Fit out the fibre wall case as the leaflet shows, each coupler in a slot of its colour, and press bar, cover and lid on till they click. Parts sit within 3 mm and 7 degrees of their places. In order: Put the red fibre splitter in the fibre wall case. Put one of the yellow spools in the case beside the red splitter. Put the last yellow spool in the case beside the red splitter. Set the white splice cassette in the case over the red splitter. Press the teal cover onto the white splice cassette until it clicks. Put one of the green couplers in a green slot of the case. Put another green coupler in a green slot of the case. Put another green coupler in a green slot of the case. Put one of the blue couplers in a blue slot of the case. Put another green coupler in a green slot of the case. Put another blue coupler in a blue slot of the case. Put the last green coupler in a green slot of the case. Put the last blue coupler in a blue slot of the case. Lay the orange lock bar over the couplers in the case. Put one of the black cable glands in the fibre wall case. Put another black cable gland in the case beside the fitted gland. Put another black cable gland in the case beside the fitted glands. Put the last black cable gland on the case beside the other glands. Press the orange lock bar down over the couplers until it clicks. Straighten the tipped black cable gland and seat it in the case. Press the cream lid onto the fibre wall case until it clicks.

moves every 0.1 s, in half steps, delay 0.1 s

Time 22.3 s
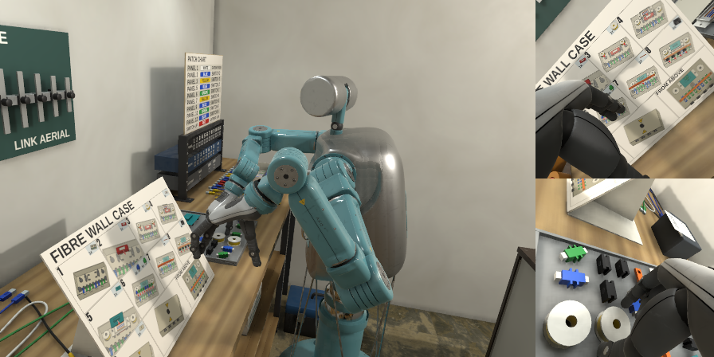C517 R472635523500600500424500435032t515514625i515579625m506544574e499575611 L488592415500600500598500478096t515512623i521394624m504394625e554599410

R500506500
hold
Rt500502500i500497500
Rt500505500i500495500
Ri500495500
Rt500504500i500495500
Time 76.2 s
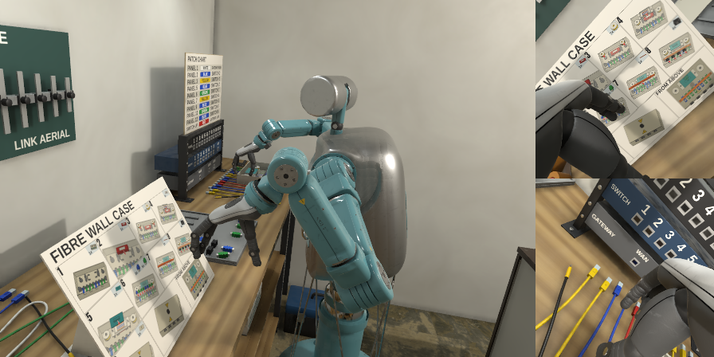C517 R482617634498600500401498516029t515515624i515575625m506544574e565567672 L488592415500600500598500478096t515512623i521394624m504394625e555599410

R498500386m500500501
R500502387
R503500386e394482465
R506500386e389480453
R506500386e386484438
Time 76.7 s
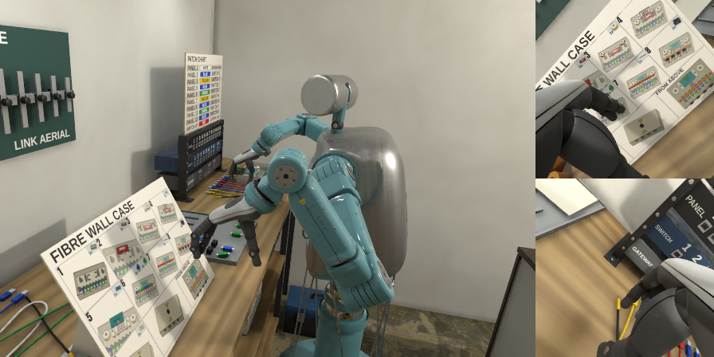C517 R482617607499600500401499516032t515514625i515579625m506544574e545564666 L488592415500600500598500478096t515512623i521394624m504394625e555599410

R507500387e389486426
R511500388
R511502388498502499500
R509506387
R511512388e421500387
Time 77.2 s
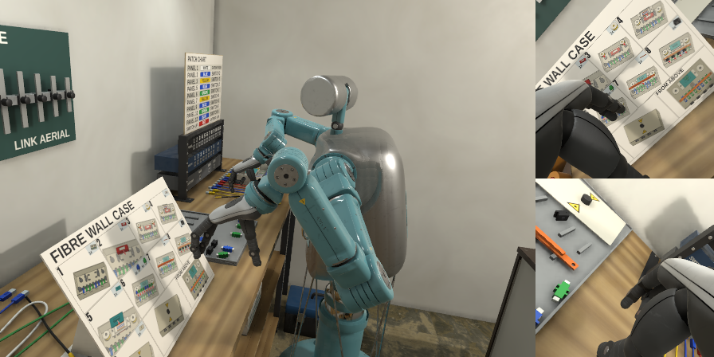C517 R485617574499600500402499517032t515514625i515579625m506544574e512561640 L488592415500600500598500478096t515512623i521394624m504394625e555599410

R512520391
R509528405
R508536425
R504542453
R503542477
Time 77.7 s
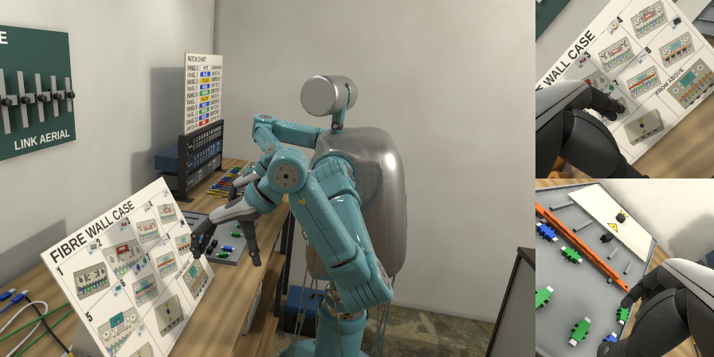C517 R487623552500600500402500517032t515514625i515579625m506544574e501565619 L488592415500600500598500478096t515512623i521394624m504394625e555599410

R500528491
hold
hold
R502500501501500498500
hold
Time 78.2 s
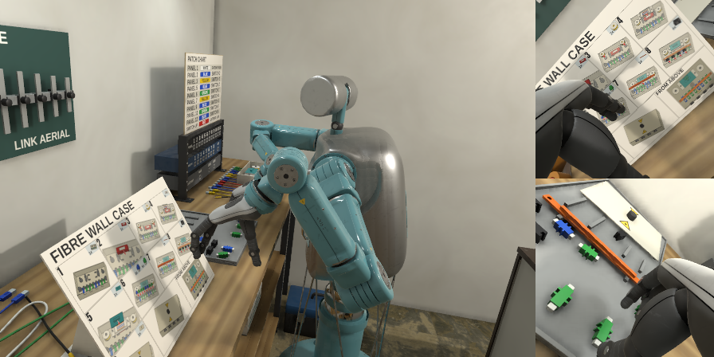C517 R488629548499600500401500517032t515514625i515579625m506544574e499569615 L488592415500600500598500478096t515512623i521394624m504394625e555599410

hold
R500516500
R499532502e499514497
R499538502e499516497
R500530500e500514496
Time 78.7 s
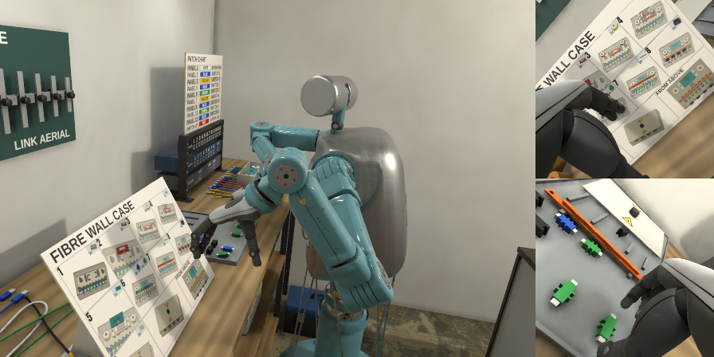C517 R488632549500600500402500517032t515514625i515579625m506544574e499570615 L488592415500600500598500478096t515512623i521394624m504394625e555599410

R500518500
R500506500
hold
Rt500504500i500497500
Rt500506500i500495500
hold
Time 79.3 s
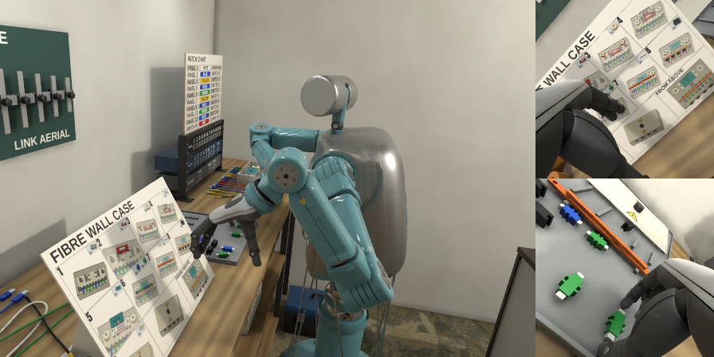C517 R488636548500600500402500517031t515515625i515578625m506544574e499572614 L488592415500600500598500478096t515512623i521394624m504394625e555599410

Rt500505500i500495500
Rt500505500i500495500
Ri500495500
Rt500501500i500499500
Rt500506499i500495499m500500499
Rt501511498i501490498m500500497
Rt501514497i502487497
Rm500500497
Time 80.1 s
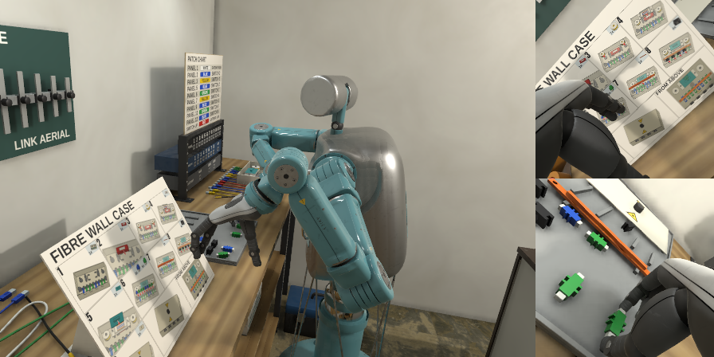C517 R488636548500600500401500517021t515522624i515572625m506544572e499572614 L488592415500600500598500478096t515512623i521394624m504394625e555599410

Rt501514497i502486497m500500497
Rm500500497
Rm500500497
hold
Rm500500497
R500488500
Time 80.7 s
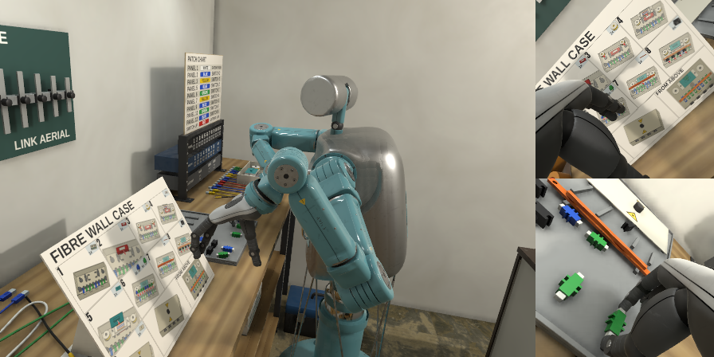C517 R488636548500600500402500517021t515522624i516572625m506544567e499572614 L488592415500600500598500478096t515512623i521394624m504394625e555599410

R500466500m500500497
R498440512
R495426531
R488430557500502500500t501513497m500501498
R484446582e539458590
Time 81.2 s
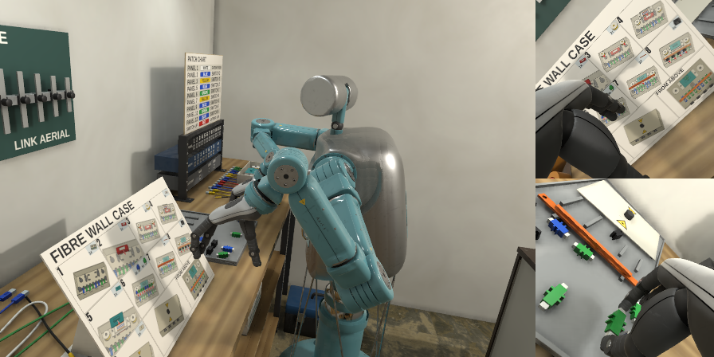C517 R487624553500600500402500517021t515522624i516572625m506544564e502564622 L488592415500600500598500478096t515512623i521394624m504394625e555599410

R482466599
R480482607
R481492610
R486498610e586500599
R490500610
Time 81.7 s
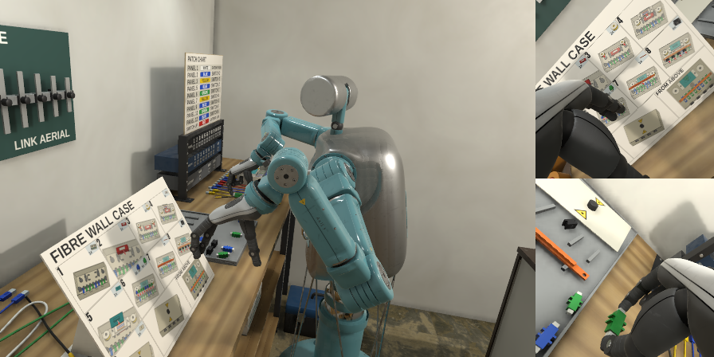C517 R482617576500600500402500518021t515522624i516572625m506545562e515561645 L488592415500600500598500478096t515512623i521394624m504394625e555599410

R494500612
R500500613
R504500613
R510500611
R515500609
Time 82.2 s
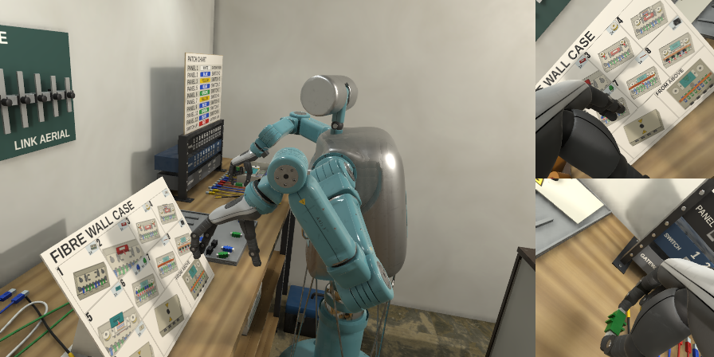C517 R481617606500600500402500518021t515522624i516572625m506545562e542564665 L488592415500600500598500478096t515512623i521394624m504394625e555599410

R520500609
R522500609
R524500610
R527500609
R529500608
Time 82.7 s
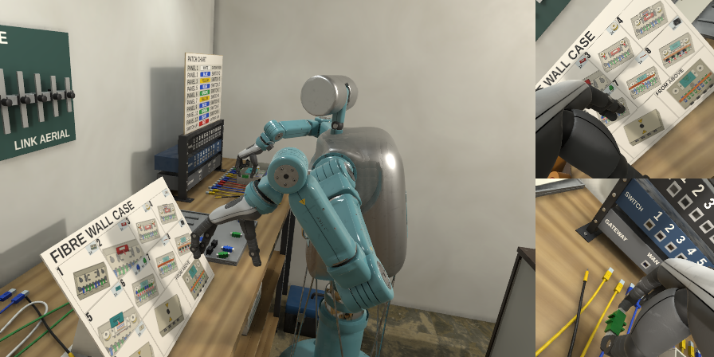C517 R487617637500600500402500518021t515522624i516572625m506545562e576569672 L488592415500600500598500478096t515512623i521394624m504394625e555599410

R532500607
R532500607
R530500606502500501500e555512490
R529500608e544516489 Le496504500
R529500608
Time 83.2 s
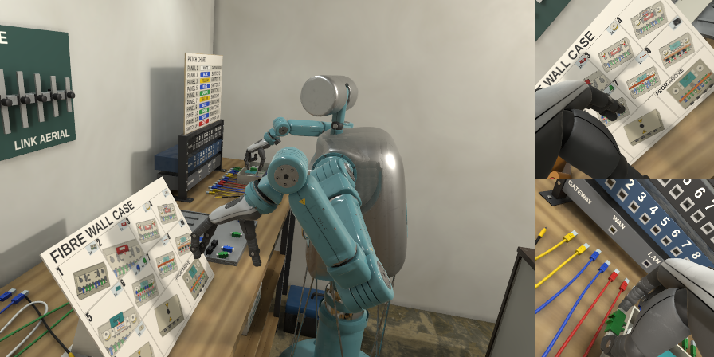C517 R494617663500600500402500518021t515522624i516572625m506545562e590570670 L488592415500600500598500478096t515512623i521394624m504394625e555599410

R530498606
R532502607
R529502608
R529504608
R530506606
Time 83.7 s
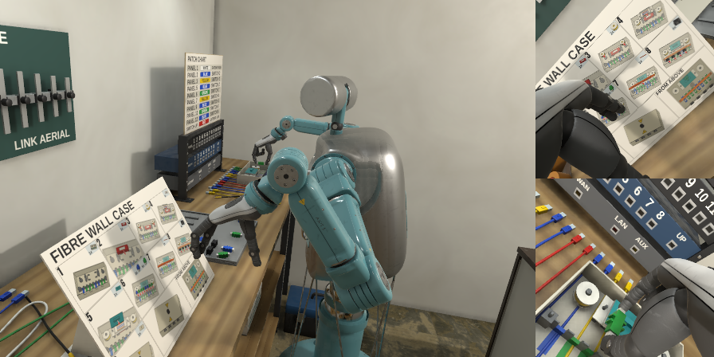C517 R502617691500600500402500518021t515522624i516572625m506545562e595572669 L488592415500600500598500478096t515512623i521394624m504394625e554599410

R531508604
R528512598
R524518587
R519526567
R513534540
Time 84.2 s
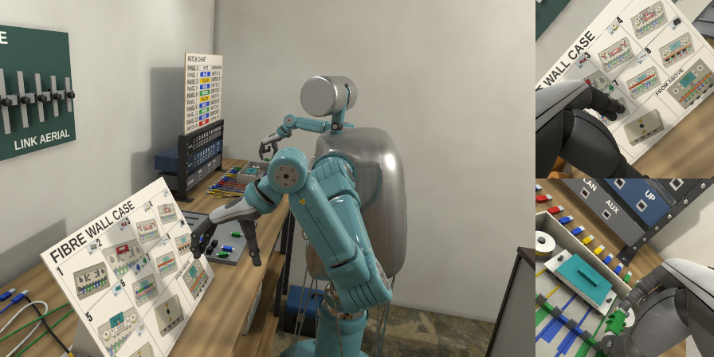C517 R510620719500600500402500518021t515522624i516572625m506545562e587571671 L488592415500600500598500478096t515512623i521394624m504394625e554599410

R505530521502502501500
R503516508t502513497
hold
hold
hold
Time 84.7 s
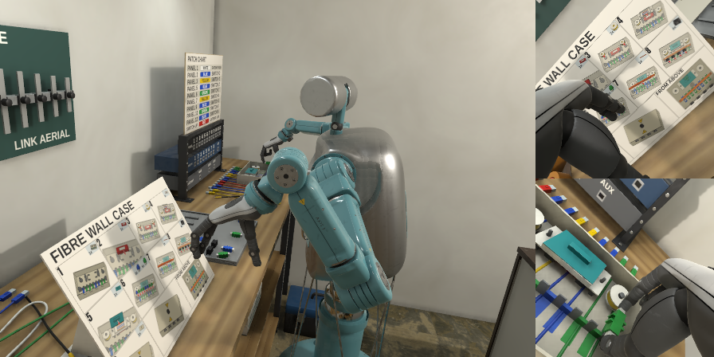C517 R511625723499600500402499519021t516522624i516572625m506545562e586571671 L488592415500600500598500478096t515512623i521394624m504394625e554599410

R498512499
R500524500
R500530500
R501530498500498500500
R500526500
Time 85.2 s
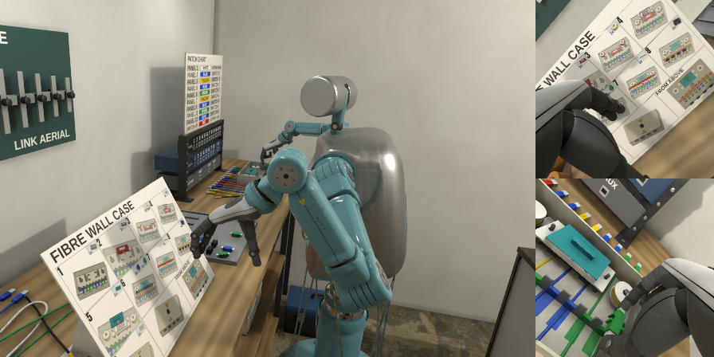C517 R511629723499600500402499519021t516522624i516572625m506545562e586571671 L488592415500600500598500478096t515512623i521394624m504394625e554599410

R500524500
R500514500
hold
hold
Rt501510498i501490498
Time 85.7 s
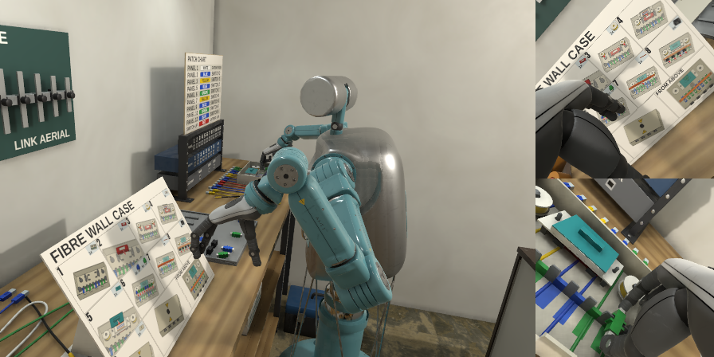C517 R511634723499600501402499518021t516522624i516572625m506545562e585572671 L488592415500600500598500478096t515512623i521394624m504394625e554599410

Rt500503500i500497500
Rt500499500i500501500
Rt500499500i500501500
Rt500498500i500502500
Rt500498500i500502500
Rt500498500i500502500
Rt500498500m500499503
Ri500501500m500499507
Rt499499500m500498507
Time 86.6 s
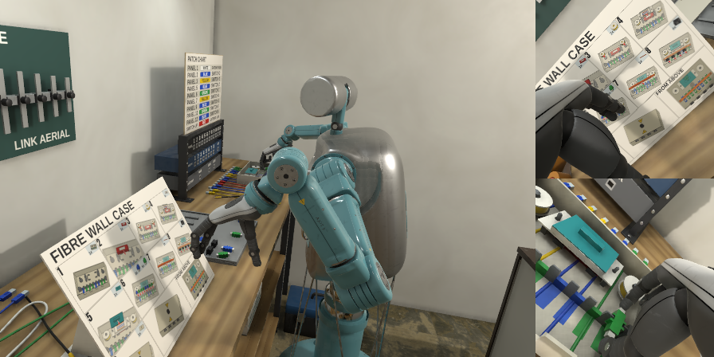C517 R511634723499600501402499518027t516518624i516576625m506544563e585572671 L488592415500600500598500478096t515512623i521394624m504394625e554599410

R500496500t499497500i499503500m500500506
R500476500m500500505
R498452495m500501504
R492436473i500501500
R482436448
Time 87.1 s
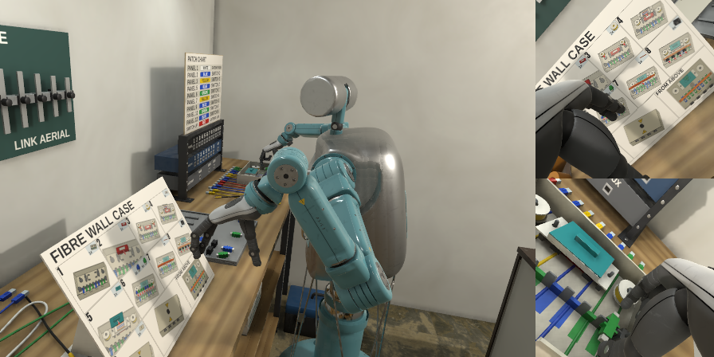C517 R511627722499600501402499518031t515515624i515578625m506543573e587571671 L488592415500600500598500478096t515512623i521394624m504394625e554599410

R474450421
R468468402
R465482394
R463490393
R463496390
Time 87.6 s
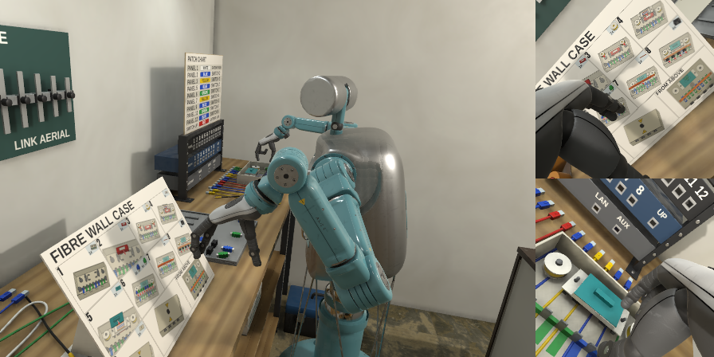C517 R504617702499600501402499518032t515515624i515579625m506544574e594570669 L488592415500600500598500478096t515512623i521394624m504394625e554599410

R463498390
R464500391
R464500391
R464500391
R464500391
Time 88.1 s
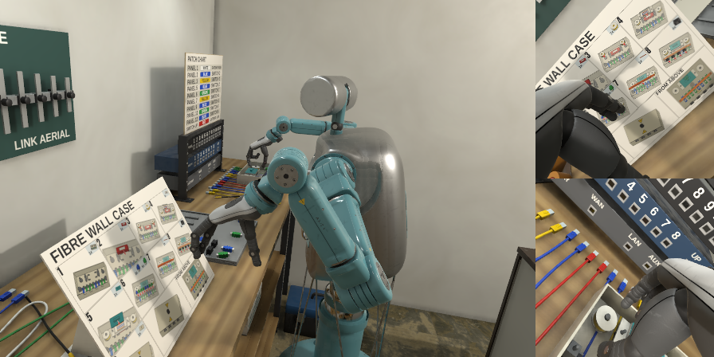C517 R495617673499600501402499518032t515515624i515579625m506544574e592570670 L488592415500600500598500478096t515512623i521394624m504394625e554599410

R467502390
R470500389
R472500389
R477500389e421494504
R480500388e413490498
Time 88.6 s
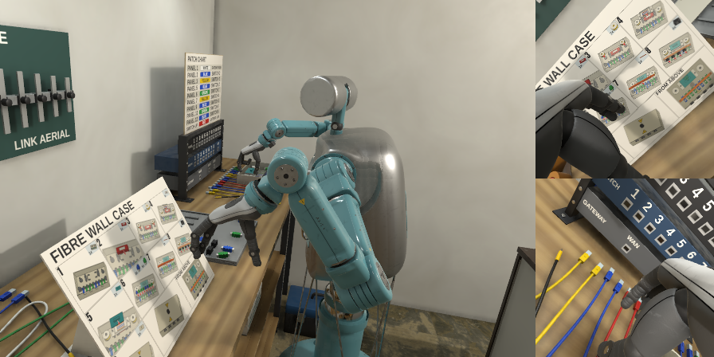C517 R486617641499600501402499518032t515515624i515579625m506544574e573570672 L488592415500600500598500478096t515512623i521394624m504394625e554599410

R481498389e406490494
R487502387498500499500e397494485
R489500388e391494475
R492498385e387494466
R497500385e385494453
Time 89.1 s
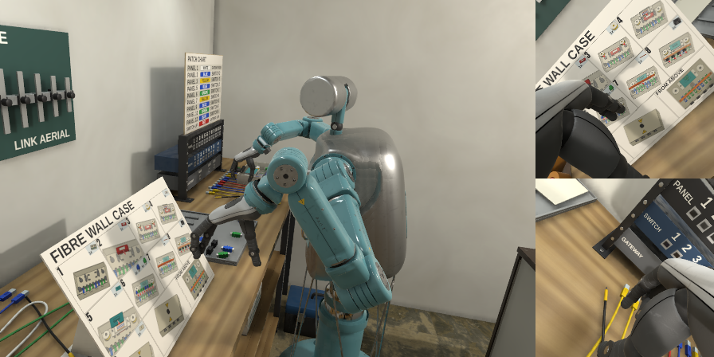C517 R482617615499600501402499518032t515515624i515579625m506544574e551568669 L488592415500600500598500478096t515512623i521394624m504394625e554599410

R498502386e385494440
R501500386e387494427
R504500385e391496416
R504500385e400496407
R503500386e411498399
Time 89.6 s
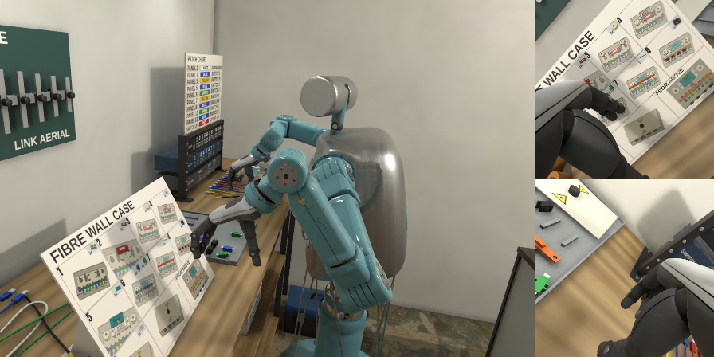C517 R483617582499600500402499518032t515515624i515579625m506544574e516566647 L488592415500600500598500478096t515512623i521394624m504394625e554599410

R505502387e421500391
R506504386e432498388
R504506385498498499500e447478382
R505510387e459480384
R505518392e470500389
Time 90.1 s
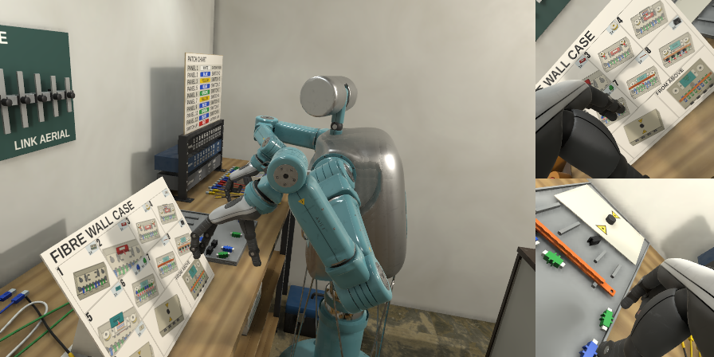C517 R484618555500600500402500518032t515515624i515579625m506544574e502564623 L488592415500600500598500478096t515512623i521394624m504394625e554599410

R504528405e479526401
R503536425e489538422
R502542454e495540453
R501542476e499540477
R500528491e499530493
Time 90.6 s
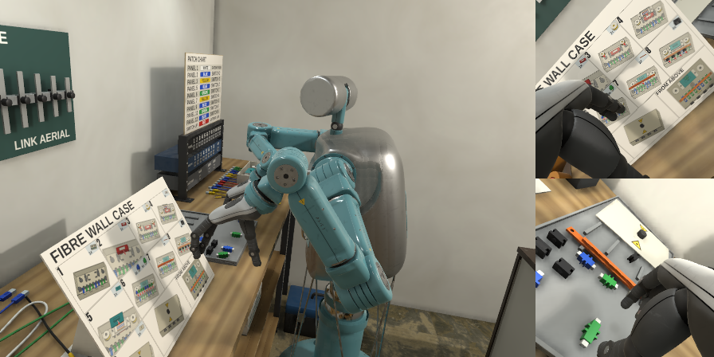C517 R485625533500600500402500517032t515515624i515579625m506544574e497570600 L488592415500600500598500478096t515512623i521394624m504394625e554599410

hold
R500500500
hold
hold
R500518500e502524501
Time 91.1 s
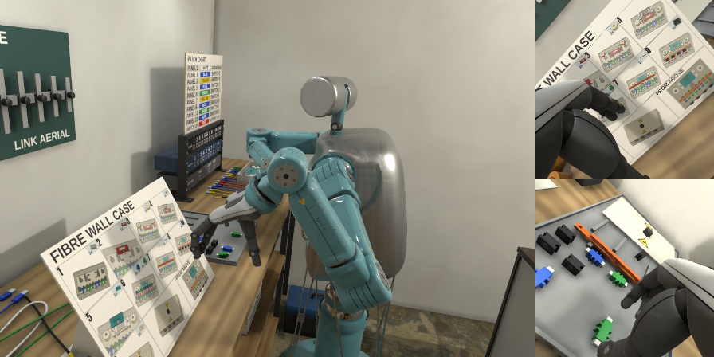C517 R485629532500600500401500517032t515515624i515579625m506544574e497573599 L488592415500600500598500478096t515512623i521394624m504394625e554599410

R500534500e504546500
R500536500e506550501
R500530500e506538501
R500518500
hold
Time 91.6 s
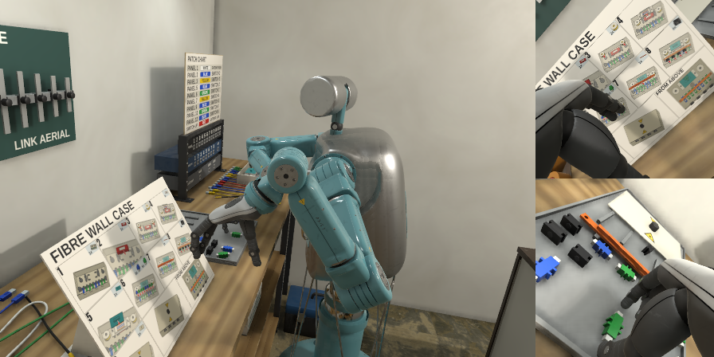C517 R485636531500600500401500517032t515515624i515579625m506544574e498583599 L488592415500600500598500478096t515512623i521394624m504394625e554599410

hold
Rt500503500i500497500
Rt500505500i500495500
Rt500505500i500495500
Rt500505500i500495500
Rt500504500i500495500
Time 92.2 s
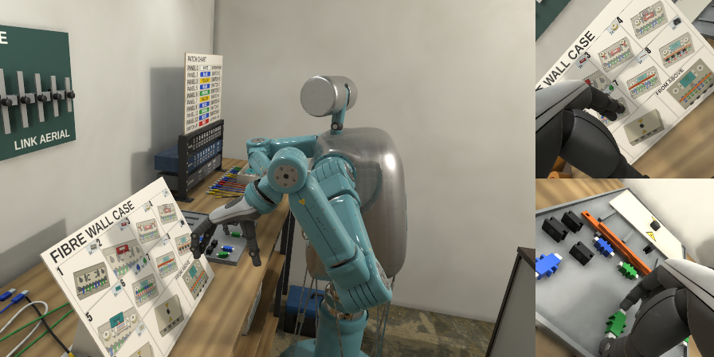C517 R485636531500600500401500517024t515520624i515574626m506544574e498583599 L488592415500600500598500478096t515512623i521394624m504394625e554599410

Rt500504500i500495500
Rt500502499i501497499
Rt500507499i501492499m500500498
Rt501512497i502488497m500500497
Rt501513497i501487497m500500497
Rt501513497i501486497m500500497
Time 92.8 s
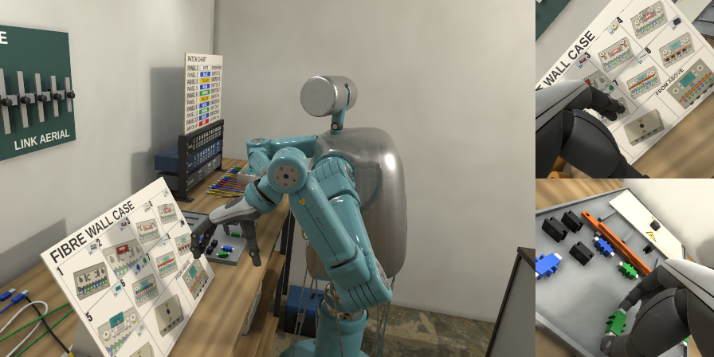C517 R485636532500600500401500517021t515522624i516572625m506544572e498583599 L488592415500600500598500478096t515512623i521394624m504394625e554599410

Rm500500497
Rm500500497
Rm500500497
hold
Rm500500497
R500488500
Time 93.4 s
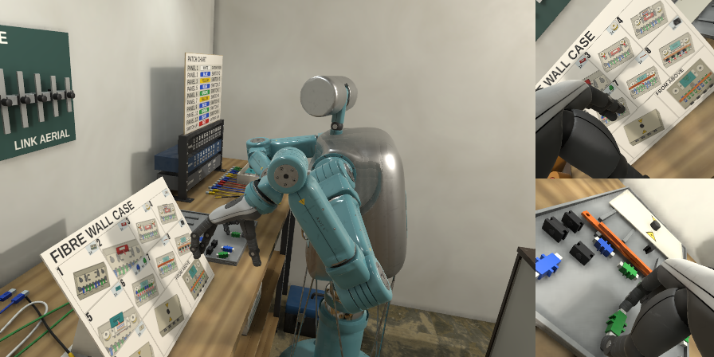C517 R485636531500600500401500517021t515522624i515571625m506544567e498583599 L488592415500600500598500478096t515512623i521394624m504394625e554599410

R501464503m500500497
R500442513
R498430535e497446532
R495434561e501416559
R496450586e512418585
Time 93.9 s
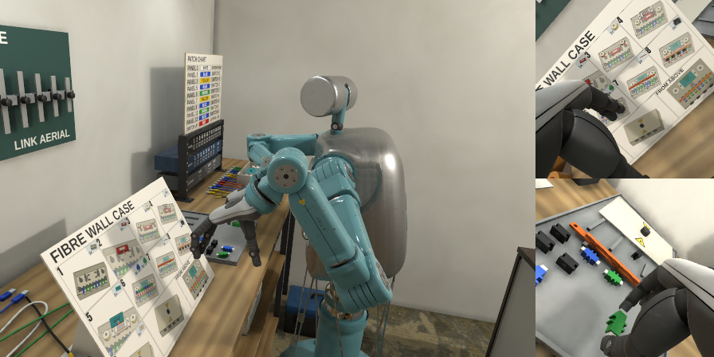C517 R485626535500600500401500517021t515522624i515571625m506544563e498577603 L488592415500600500598500478096t515512623i521394624m504394625e554599410

R496468599e525448603
R495480608
R494486610
R494494610
R494498610e568496608
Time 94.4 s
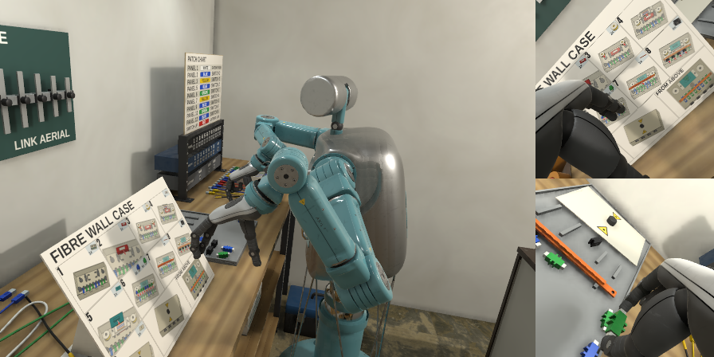C517 R483617563500600499401500517021t515522624i515571625m507544563e508565635 L488592415500600500598500478096t515512623i521394624m504394625e554599410

R494500610e578498602
R494500610e588510595
R496500611
R498500612
R499500610
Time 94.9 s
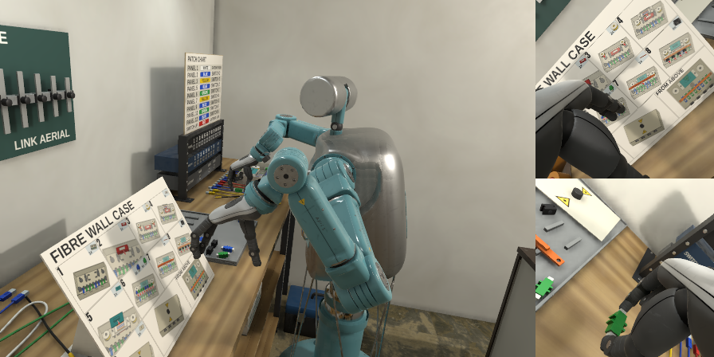C517 R482617592500600499401500517021t515522624i515571625m507544563e532567660 L488592415500600500598500478096t515512623i521394624m504394625e554599410

R502500609
R505500611502502501500
R508500610
R511500609
R515500609
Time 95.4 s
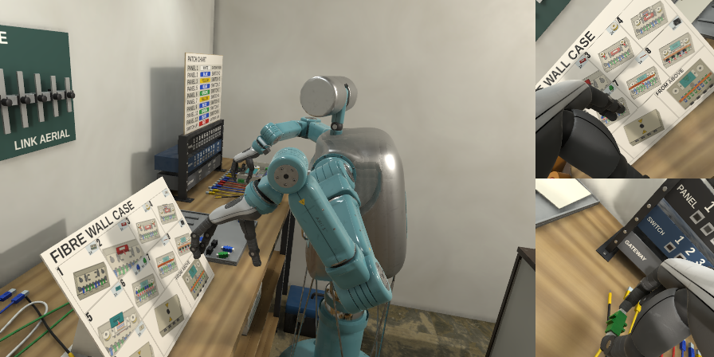C517 R483617618500600500402500518021t515522624i515571625m507544563e555569670 L488592415500600500598500478096t515512623i521394624m504394625e554599410

R520500609500500500500
R522500609
R523500607
R526500606
R530500606
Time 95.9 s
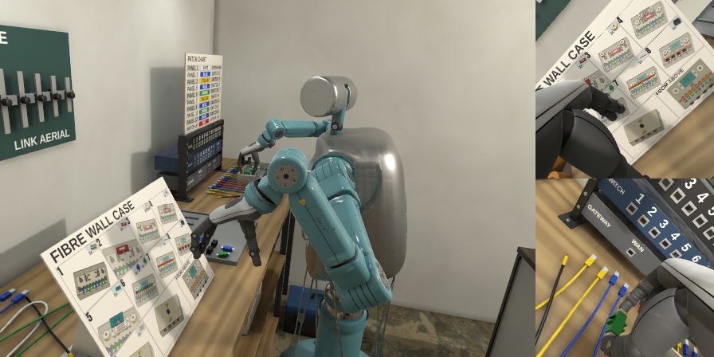C517 R488617649499600500402499518021t515522624i515571625m506544563e582570672 L488592415500600500598500478096t515512623i521394624m504394625e554599410

R533500605
R535500606
R536500604e538506493
R536500604e528508494
R534502603e518506496
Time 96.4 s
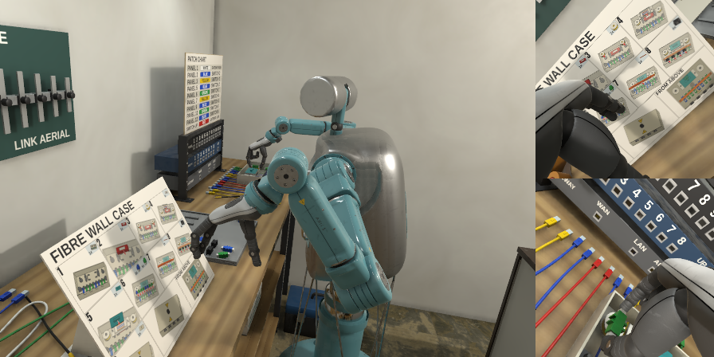C517 R497617677499600500402499518021t515522624i515571625m507544563e594571669 L488592415500600500598500478096t515512623i521394624m504394625e554600410

R536502604
R536506604
R534510603
R530514594
R527520582
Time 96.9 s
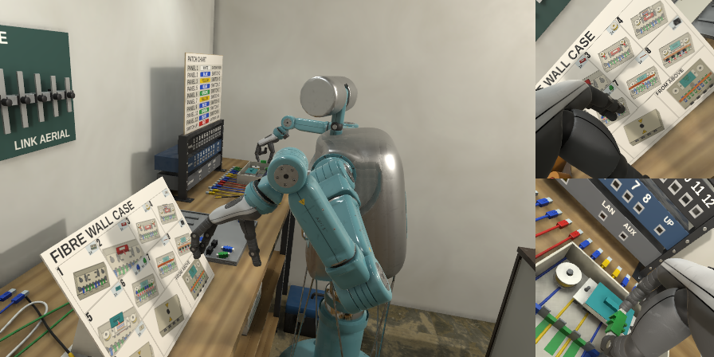C517 R505618702499600499402499518021t515522624i515571625m506544563e594571669 L488592415500600500598500478096t515512623i521394624m504394625e554599410

R522526561
R514534539502500501500
R506530519
hold
hold
